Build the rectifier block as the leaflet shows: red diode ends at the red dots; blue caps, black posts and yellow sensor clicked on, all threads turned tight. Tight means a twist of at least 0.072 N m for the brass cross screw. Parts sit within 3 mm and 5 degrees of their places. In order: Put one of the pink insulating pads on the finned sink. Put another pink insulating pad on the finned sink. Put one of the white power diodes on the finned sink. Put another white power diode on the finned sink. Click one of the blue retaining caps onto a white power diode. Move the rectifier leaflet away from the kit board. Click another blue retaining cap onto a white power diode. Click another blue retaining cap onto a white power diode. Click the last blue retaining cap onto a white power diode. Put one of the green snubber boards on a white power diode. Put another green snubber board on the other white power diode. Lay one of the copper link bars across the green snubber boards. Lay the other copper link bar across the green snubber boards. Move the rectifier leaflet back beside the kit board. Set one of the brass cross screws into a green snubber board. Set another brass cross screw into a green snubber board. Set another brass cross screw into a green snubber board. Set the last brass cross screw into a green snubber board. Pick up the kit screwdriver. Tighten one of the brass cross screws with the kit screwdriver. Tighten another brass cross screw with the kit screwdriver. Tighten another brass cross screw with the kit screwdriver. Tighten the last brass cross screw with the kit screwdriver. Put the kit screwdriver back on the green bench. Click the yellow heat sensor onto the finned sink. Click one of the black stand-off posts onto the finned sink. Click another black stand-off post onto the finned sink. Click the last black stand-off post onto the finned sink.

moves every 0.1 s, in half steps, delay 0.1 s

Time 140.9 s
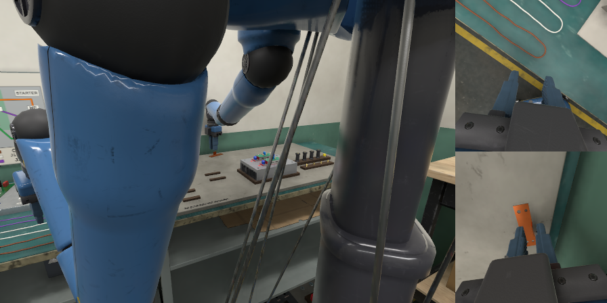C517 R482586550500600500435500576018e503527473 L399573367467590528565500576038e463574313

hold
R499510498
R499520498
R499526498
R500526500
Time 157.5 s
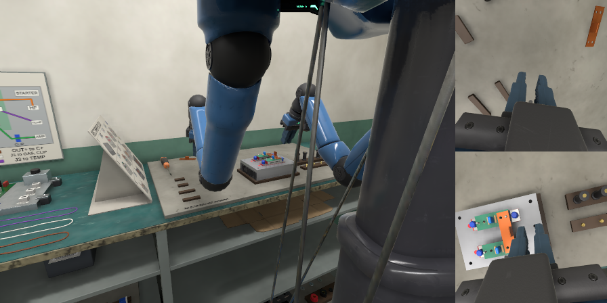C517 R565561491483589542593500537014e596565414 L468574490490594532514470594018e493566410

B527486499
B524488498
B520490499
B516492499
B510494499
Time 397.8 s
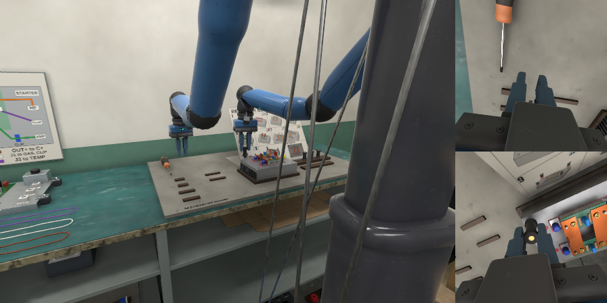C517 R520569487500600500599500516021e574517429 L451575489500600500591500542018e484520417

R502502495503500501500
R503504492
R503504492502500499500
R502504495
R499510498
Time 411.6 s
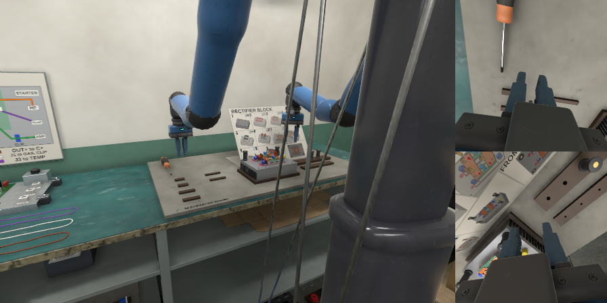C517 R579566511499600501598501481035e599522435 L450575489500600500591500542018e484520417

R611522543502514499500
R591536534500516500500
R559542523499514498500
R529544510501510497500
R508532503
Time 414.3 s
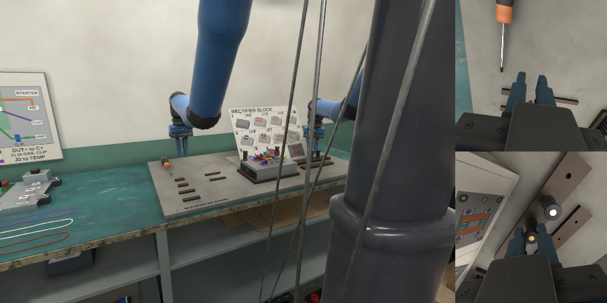C517 R607583521500600500594500465021e609518442 L450575489500600500591500542018e484520417

R482430484500488500500
R463414469500480500500
R436424449498476501500
R415442432498476501500
R403462422497476499500
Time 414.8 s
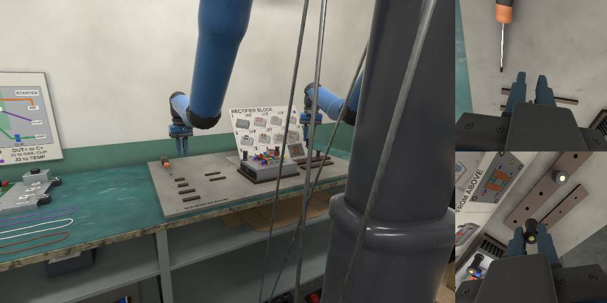C517 R596565513500600501598500480021e606522437 L451575489500600500591500542018e484520417

R400474419500474500500
R398482420508474503500
R396484421514476507500
R396484421512476506500
R395484419507474506500
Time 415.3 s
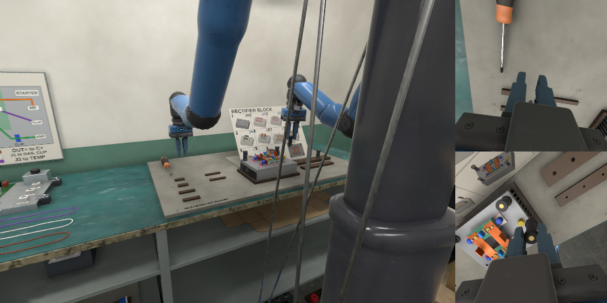C517 R568558492497600508600502503021e599529421 L450575489500600500591500542018e484520417

R395486419504474505500
R395490419503476505500
R398500420497476504500
R405518421492476497500
R428542437486476489500
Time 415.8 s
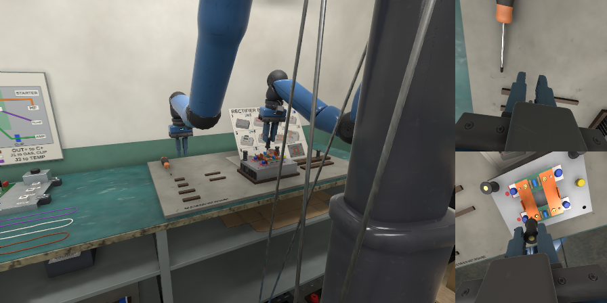C517 R540556471493599509596505527021e593531411 L450575489500600500591500542018e484520417

R454558455484476485500
R475556476489482492500
R492542493496490497500
R501522497500494500500
hold
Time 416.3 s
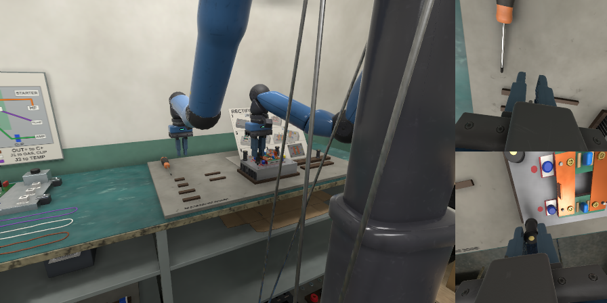C517 R531569463500600500591500542021e587530410 L450575489500600500591500542018e484520417

hold
hold
R501502497501502502500
R502504495
R503502492
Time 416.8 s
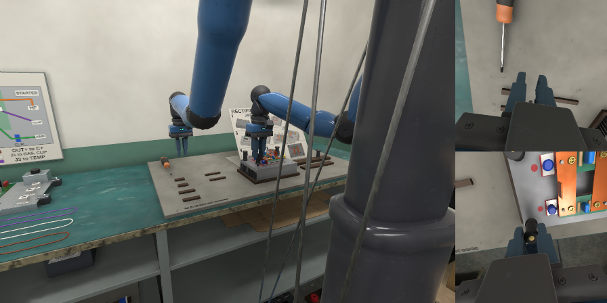C517 R531570462499600500591500541021e588530410 L450575489500600500591500542018e484520417

R503502492501500502500
R502506495
R501510497
R500514500
R500516500
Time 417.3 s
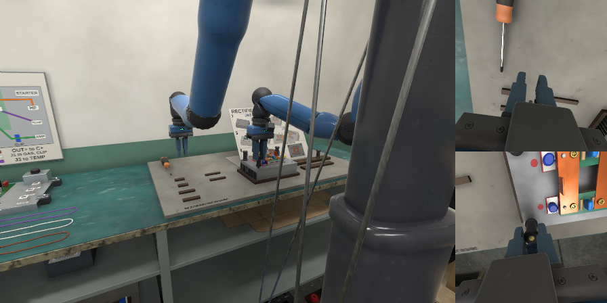C517 R532571461499600501591501541021e590531408 L450575489500600500591500542018e484520417

R500516500
R500514500
R500516500
R500520500
R500520500
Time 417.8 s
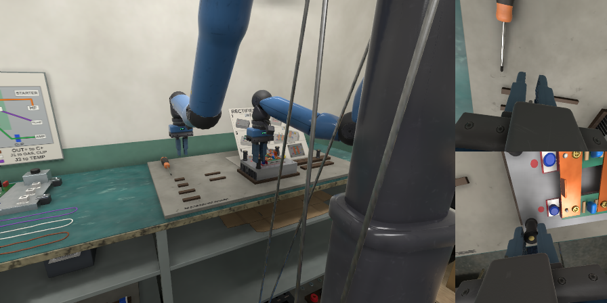C517 R532573461499600501591501541021e590531408 L451574489500600500591500542018e484520417

hold
R501514497
R501508497
R501500497
R501494497
hold
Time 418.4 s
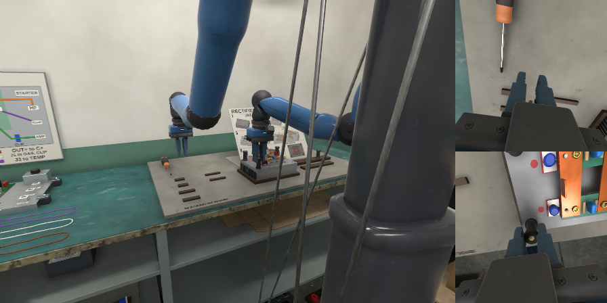C517 R532573461499600501591501541021e590531408 L450575489500600500591500542018e484521417

hold
R501498497500500500500
hold
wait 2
R500498500500500500500
hold
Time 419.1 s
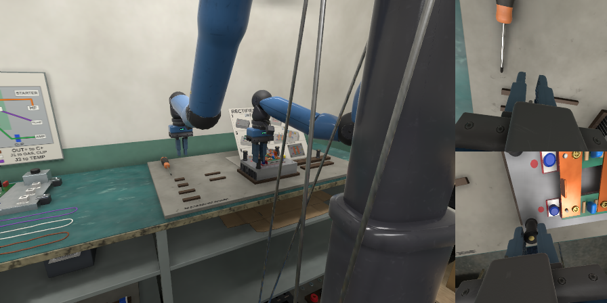C517 R532573461499600501591501541021e590531407 L450575489500600500591500542018e484520417

hold
hold
R502498499500500500510
R501500497500500500508
hold
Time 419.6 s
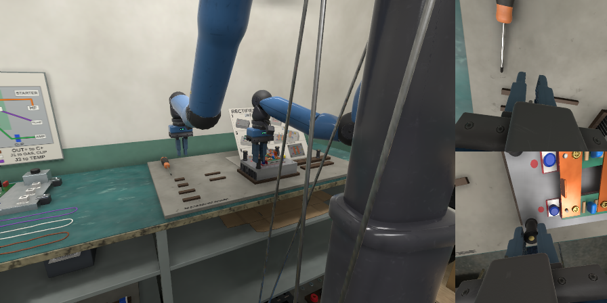C517 R532573461498600501591501541021e590531408 L450575489500600500591500542018e484520417

hold
R500498500
R500486500
R500468500500500500506
R522462518500508500500
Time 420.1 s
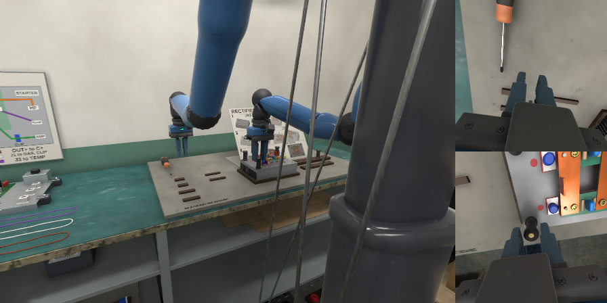C517 R532571461499600501591501541029e590531408 L450575489500600500591500542018e484520417

R556470544500518500500
R584486564497522499500
R598498575497524499500
R601506578500524500500
R601508578502524499500
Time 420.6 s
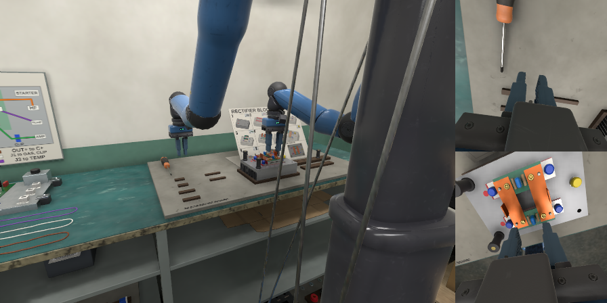C517 R551566476498600500597502524035e594531412 L450575489500600500591500542018e484520417

R601508578501524497500
R599508579501524497500
R600508581501524497500
R602508580499524498500
R601508578500524500500
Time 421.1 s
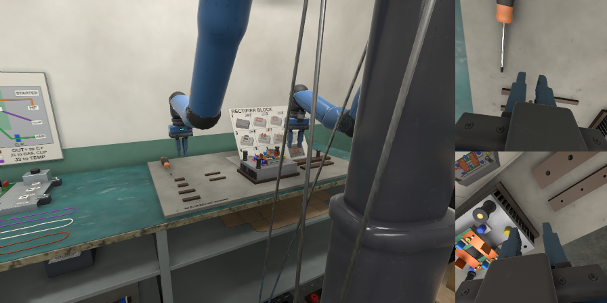C517 R579569497499600500600501502035e600529421 L450575489500600500591500542018e484520417

R602510580502526499500
R600510581501526497500
R599510579501524497500
R592512572502524499500
R577516561502524499500
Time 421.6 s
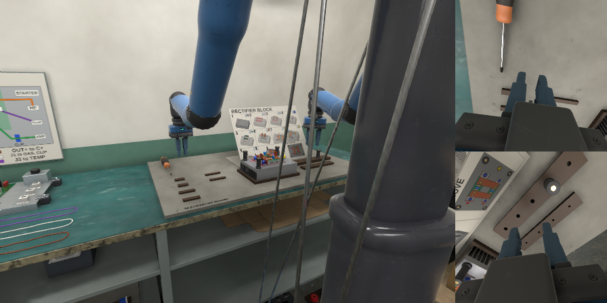C517 R604571516499600499598501480035e608522437 L450575489500600500591500542018e484520417

R554522543501520497500
R529528524501514497500
R511522510
R504508503502502499500
hold
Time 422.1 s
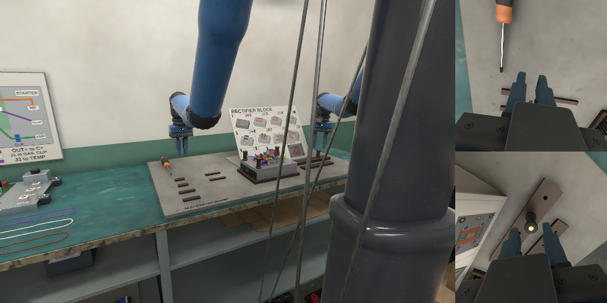C517 R617578526500600499594500465035e613515447 L451575489500600500591500542018e484520417

hold
hold
R498510501
R498520501
R500522500
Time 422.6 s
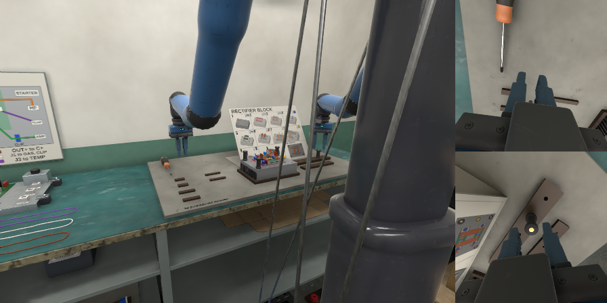C517 R617579526500600500594500465035e613515446 L450575489500600500591500542018e484520417

R499522498
R499518498
R500512500
hold
hold
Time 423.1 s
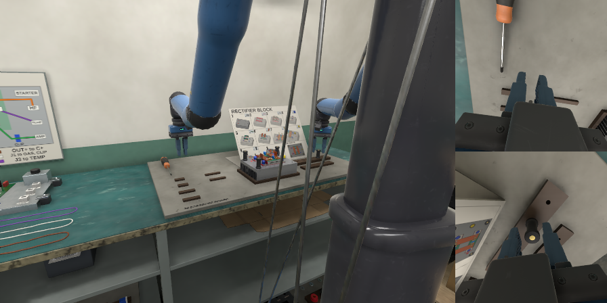C517 R617584526500600500594500465035e613514447 L450575489500600500591500542018e484520417

hold
R499500498500500500476
hold
hold
hold
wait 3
